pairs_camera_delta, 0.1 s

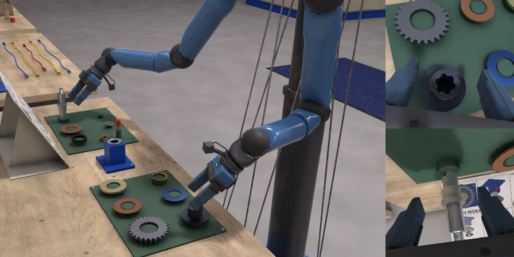R -479 -122 1953, -65 76 -3, 47 37 -80, 71. L 5 182 1320, -72 65 25, -4 -40 91, 78. Base. Camera 782, 3 -92 -40

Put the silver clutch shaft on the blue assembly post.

R: position x=-20 y=-4 z=-15 rotation rx=-0.1 ry=+0.0 rz=+0.0 grip=-16 | L: position x=-1 y=+1 z=-1 | base forward=+0 left=+0 turn_left=+0.0
